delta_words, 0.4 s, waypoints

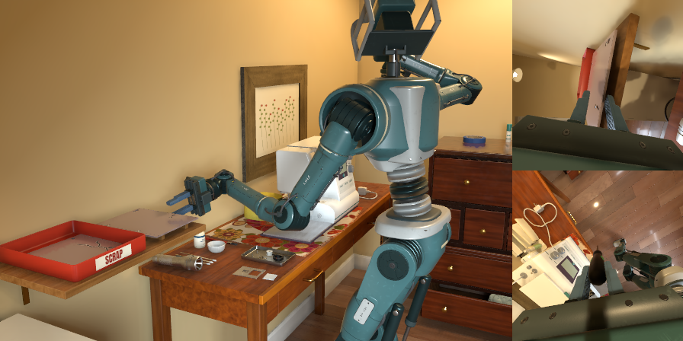R 497 198 1973, 1 100 0, 66 0 -75, 25. L -248 423 1458, -68 20 -70, 14 98 15, 29. Base. Camera 1382, 0 21 98, 100 2 0

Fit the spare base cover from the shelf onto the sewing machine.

R up 1 close 25 L left 6 near 13 tipaway 0 B500500500
